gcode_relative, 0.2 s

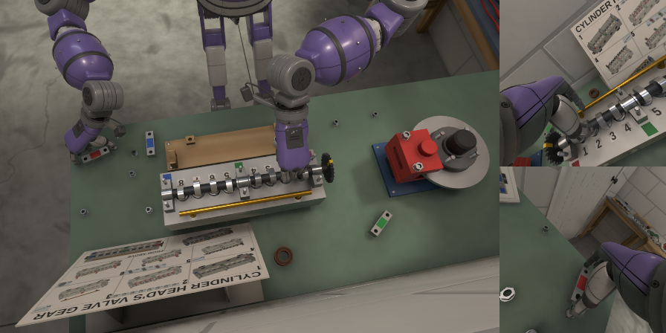R 414 -475 20, 0 0 -100, 30 -95 0, 60, tips 15 -4 125, 15 98 125, 6 44 74, -10 40 66. L 596 -9 175, 1 0 -100, -100 0 -1, 18, tips 15 -23 124, 15 -70 125, 6 -43 74, -10 -40 66. Base. Camera 842 -148 868, -35 9 -93, 18 98 3

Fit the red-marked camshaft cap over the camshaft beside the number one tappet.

T1 G91 G1 X0.0 Y0.0 Z0.0 A0.0 B0.0 C0.0 S47.0
T1 M100 (thumb) -0.1 10.9 0.0
T1 M100 (index) -0.1 -10.4 -0.5
T2 G91 G1 X0.0 Y0.0 Z0.0 A0.0 B0.0 C0.0 S18.0
